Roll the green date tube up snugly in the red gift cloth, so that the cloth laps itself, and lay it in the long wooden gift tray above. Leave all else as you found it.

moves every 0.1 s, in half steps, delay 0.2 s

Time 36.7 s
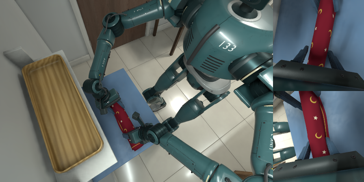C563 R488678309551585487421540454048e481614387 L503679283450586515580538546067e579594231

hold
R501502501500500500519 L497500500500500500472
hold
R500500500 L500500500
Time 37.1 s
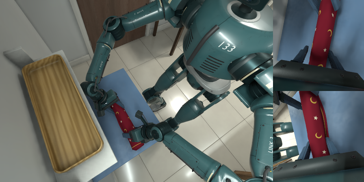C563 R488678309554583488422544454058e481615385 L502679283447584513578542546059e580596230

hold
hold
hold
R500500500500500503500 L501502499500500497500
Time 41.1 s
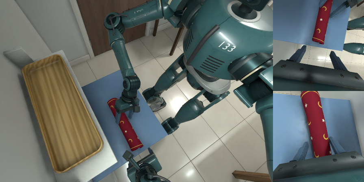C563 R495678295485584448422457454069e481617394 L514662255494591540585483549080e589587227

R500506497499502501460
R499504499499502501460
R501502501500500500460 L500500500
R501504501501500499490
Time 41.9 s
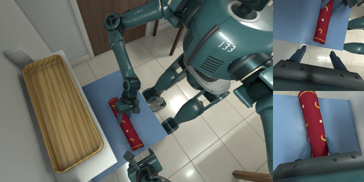C563 R494678295484584448422457455049e481618394 L514662255495591541585483549080e588587227

R497408503
R495400509e482440510
R491394516
R489390517
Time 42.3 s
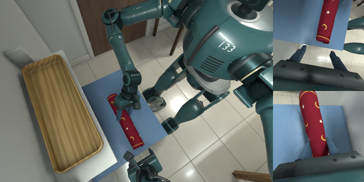C563 R494659296484584448422457454048e478609395 L514662255495591541585483549080e588587227

R488392519501498499500
R489392517
R488390519
R489390517
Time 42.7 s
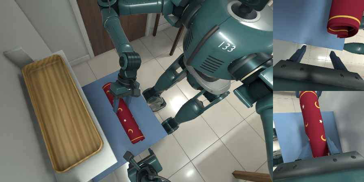C563 R492636300485584448423457453048e476596400 L514662255495591541585483549080e588587227

R488390519
R488390519e502442516
R488390519499500499500e503446517
R488390519e506448511
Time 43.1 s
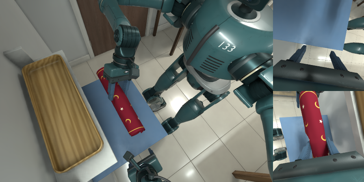C563 R489615304485584448423457453048e476584403 L514662255495591541585483549080e588587227

R488392519500498500500
R488394516
R480404509
R469418501
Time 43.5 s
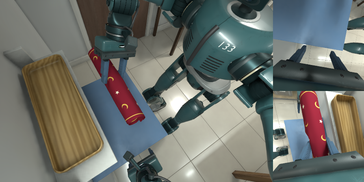C563 R487589308486584448423457452048e477574404 L514662255495591541585483549080e588587227

R454440487
R440460473
R424482458
R411498449
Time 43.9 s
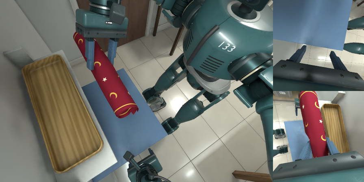C563 R476577305486584448423458452048e478568400 L514662255495591541585483549080e588587227

R405506443
R404508442
R405510440
R411508446
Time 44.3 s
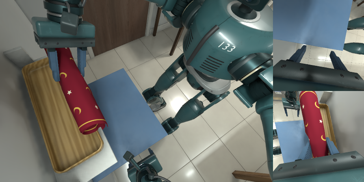C563 R458578294487584448423458452048e480568387 L514662255495591540585483549080e588587227

R444504466
hold
hold
hold
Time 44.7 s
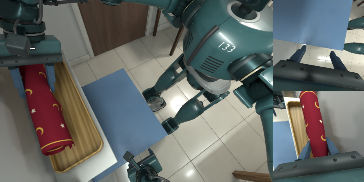C563 R446579286486584447423457452048e483567376 L514662255495591541585483549080e588587227

hold
R494528494
R491556495
R494564497
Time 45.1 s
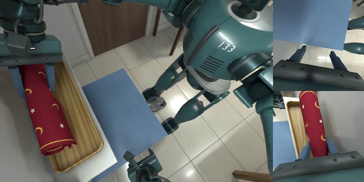C563 R446581286486584447423457452048e482568376 L514662255495591541585483549080e588587227

R504554504
R517544511
R524536515
R520530514
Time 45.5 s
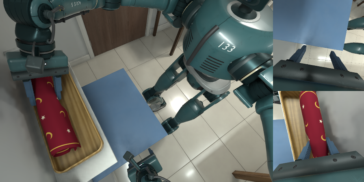C563 R447594287486584447423457453048e479575381 L514662255495591541585483549080e588587227

R513526507
R506516503
hold
hold
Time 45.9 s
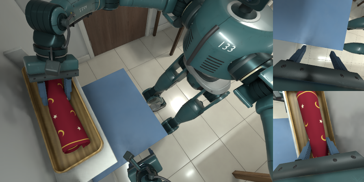C563 R449597288485583446423456453048e478578385 L514662255495591541585483549080e588587227

hold
R501506501
R501500501504500498515
R500500500
hold
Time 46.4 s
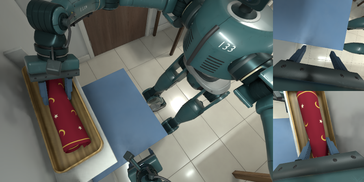C563 R450597289485584447423457453048e478578385 L514662255495591541585483549080e588587227

hold
R500494503
R505472515
R511448532500500500512
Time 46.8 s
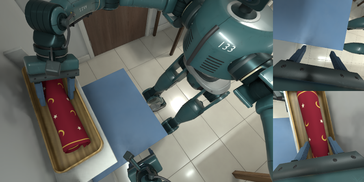C563 R450597289486584448423458452063e478577385 L514662255495591541585483549080e588587227

R517438546
R524444553
R538454561
R550462569
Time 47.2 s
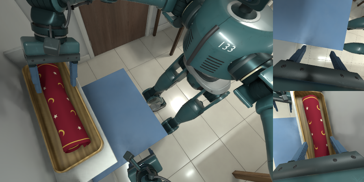C563 R454584299486584448423457452075e478573392 L514662255495591541585483549080e588587227

R557468576499500499500
R554472574
R535482547
hold
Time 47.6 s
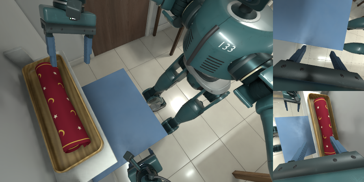C563 R464578313485584447423457453075e478571406 L514662255495591541585483549080e588587227

hold
hold
hold
hold
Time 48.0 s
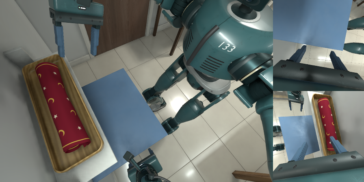C563 R466577315486584447423457453075e478571408 L514662255495591541585483549080e588587227

hold
R500500500
hold
hold
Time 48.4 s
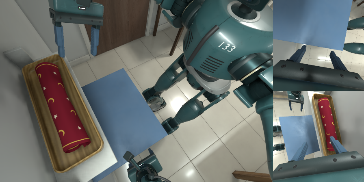C563 R466577315486584447423457453075e478571408 L514662255495591541585483549080e588587227

hold
hold
hold
hold
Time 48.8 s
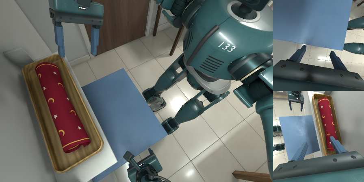C563 R466577315486584447423457453075e478571408 L514662255495591541585483549080e588587227

done
